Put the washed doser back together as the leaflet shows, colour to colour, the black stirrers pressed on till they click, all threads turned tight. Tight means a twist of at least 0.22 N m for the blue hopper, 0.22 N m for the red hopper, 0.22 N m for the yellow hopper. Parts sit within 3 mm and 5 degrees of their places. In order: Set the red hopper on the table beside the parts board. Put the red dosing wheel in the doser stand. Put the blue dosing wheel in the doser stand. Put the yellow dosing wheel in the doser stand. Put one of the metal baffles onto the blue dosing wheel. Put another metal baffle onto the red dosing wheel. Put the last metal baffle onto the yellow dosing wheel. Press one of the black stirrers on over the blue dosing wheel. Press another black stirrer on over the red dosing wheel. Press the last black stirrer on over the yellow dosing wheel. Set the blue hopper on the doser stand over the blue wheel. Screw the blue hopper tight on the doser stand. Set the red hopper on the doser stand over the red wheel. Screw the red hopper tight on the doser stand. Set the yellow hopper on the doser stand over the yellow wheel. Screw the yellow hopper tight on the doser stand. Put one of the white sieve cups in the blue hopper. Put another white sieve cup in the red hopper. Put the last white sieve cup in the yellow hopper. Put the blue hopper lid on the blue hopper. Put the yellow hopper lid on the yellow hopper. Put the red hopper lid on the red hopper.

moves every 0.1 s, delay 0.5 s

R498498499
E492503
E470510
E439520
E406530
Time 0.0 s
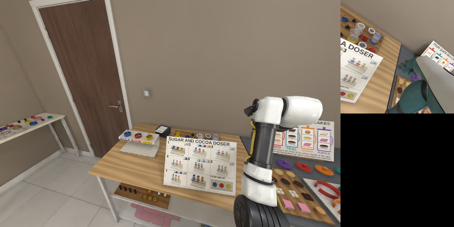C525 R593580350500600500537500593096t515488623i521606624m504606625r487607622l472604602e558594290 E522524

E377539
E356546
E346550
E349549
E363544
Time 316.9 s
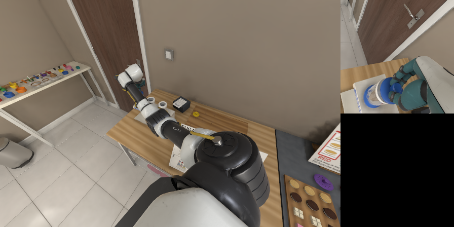C547 R443622418500600500477500597009t516534624i524558625m506558625r490543556l478542551e489596328 E451547

Rt500497500i500503500m500503500
Rt500495500i500505500m500505500
Rt500491500i500510500m500509500r500498504l500499504
Rt500491500l500499503
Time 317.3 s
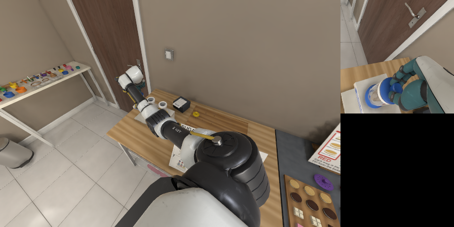C547 R443625418500600500477500597009t516534624i524558625m506558625r490543556l478542551e489597327 E451547

Rt500494500r500498507l501498506
Ri500501500m500501500r500500504l500499503
R501495498t500501500r500500504l500500503
R501488498t500502500r500500502l500500502
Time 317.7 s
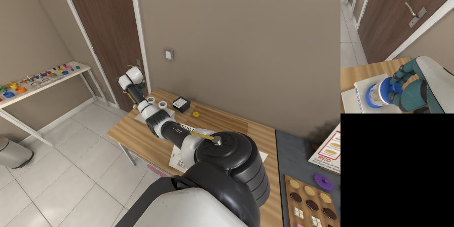C547 R443625418500600500477500597015t515531624i524560625m506561625r490543556l478542551e489597327 E451547

R502479498r500500502
R503472497500499500500r500500502l501500502
R512468496500498499500t500499500i500502500m500502500
R524466497500497499500r500499501l500500501
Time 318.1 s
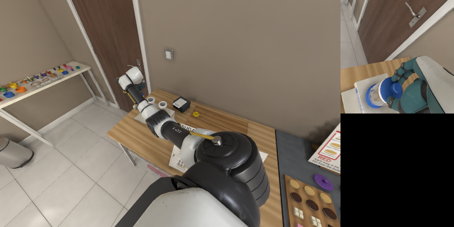C547 R443625418500600500477500597030t515523624i524569625m506569625r490541561l478540555e489597327 E451547

R538472500500497500500
R549483505499497500500l500499501
R555496508499497500500
R556505511
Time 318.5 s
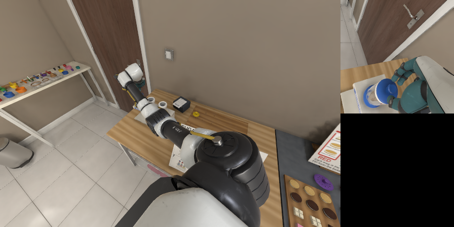C547 R444619417500600500477500597028t515525624i524568625m506568625r490541565l478539558e489596328 E451547

R554512511500498500500
R553516511500498500500
R554518511
R553519510500499500500
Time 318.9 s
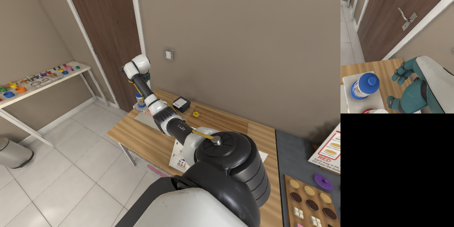C547 R457609418500600500473500596031t515523624i524570625m506570625r490540566l478539559e499597332 E451547

R553521509
R554522507
R554523506
R553523504500499501500
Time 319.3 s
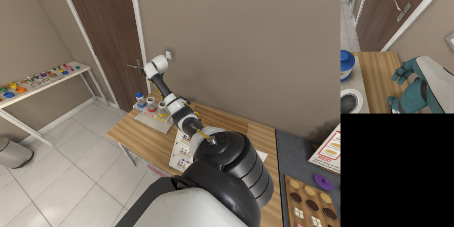C547 R475613423500600500471500596031t515524624i524570625m506570625r490540566l478539560e520600336 E451547

R552524502
R553525500
R551526499
R550528498501499500500
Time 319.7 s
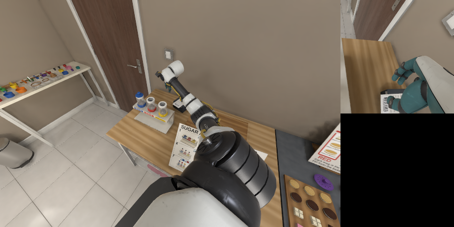C547 R499623428501600500469501595031t515524624i524570625m506570625r490540566l478539560e542598336 E451547

R549531496
R546534493
R542538490
R537541487500501499500
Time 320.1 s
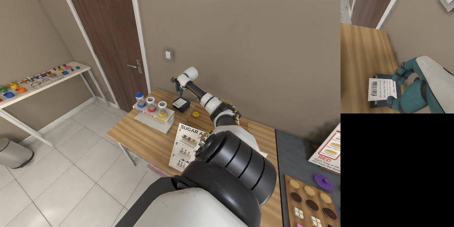C547 R517632430500600499468501595031t515524624i524570625m506570625r490540566l478539560e561591333 E451547

R532542484
R526540484500501500500
R519534486
R512528488
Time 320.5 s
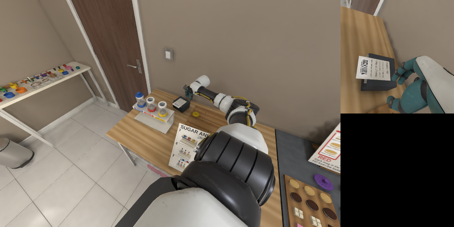C547 R539646430500600500467500595031t515524624i524570625m506570625r490540566l478539560e572583331 E451547

R506518492
R502510495
R500503497
hold
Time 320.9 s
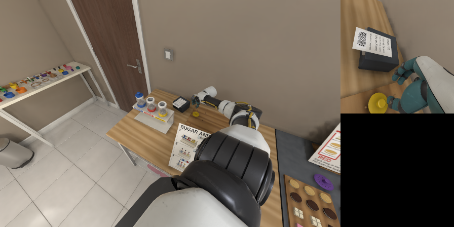C547 R552663425500600500468500595031t515524624i524570625m506570625r490540566l478539560e574587327 E451547

hold
hold
hold
hold
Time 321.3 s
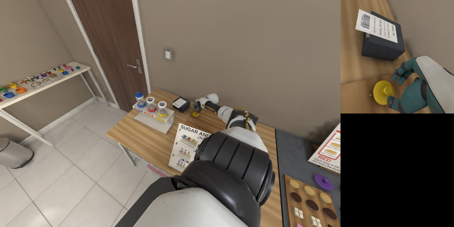C547 R556672422500600500468500595031t515524624i524570625m506570625r490540566l478539560e573593325 E451547

R498497498
R497497498
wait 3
R499501498
R498505497
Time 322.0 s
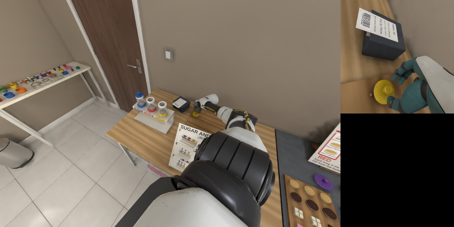C547 R556672422500600500468500595031t515524624i524570625m506570625r490540566l478539560e572593325 E451547

R498509497
R498512498
R499512498
R498511498t500504500i500495500m500496500
R499506498
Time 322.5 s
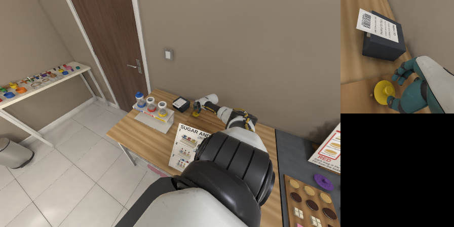C547 R556672422500600500468500595031t515524624i524570625m506570625r490540566l478539560e572593325 E451547

R499503498t500504500m500496500
Rt500503500i500495500m500495500
Rt500503500i500495500
Rt500503500i500495500m500495500
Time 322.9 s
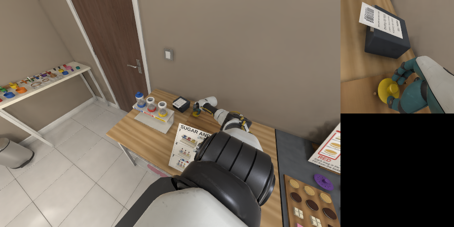C547 R556678422500600500468500595031t515524624i524570625m506570625r490540566l478539560e568598325 E451547

Rt500503500i500495500m500495500
Rt500503500i500495500m500495500
Rt500503500i500495500m500495500
Rt499499500i500494500m500495500
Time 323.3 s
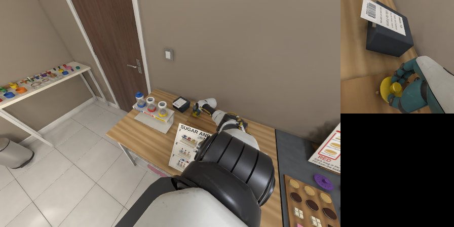C547 R556680422500600500468500595022t515528624i524565625m506566625r490540566l478539560e565599325 E451547

R499495498t500502499i499499499m500499499
R499491498t500507498i499498498m500499498r500500499l500501499
R496483499500499500500t501514496i499497498m500498498r500500497l501500497
R491474499500498500500t501514496i499495498m500496498
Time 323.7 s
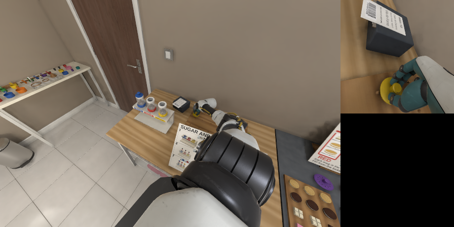C547 R556680422500600500468500595013t516531624i524559626m506559625r490540566l478539560e565599325 E451547

R483465500500496500500t501512497i499494498m500495498r500500497l501501497
R473460501500494499500i498493498m500494498r500500497l501501497
R465459502500493500500
R459461502500493500500t501510497r500500497l500500498
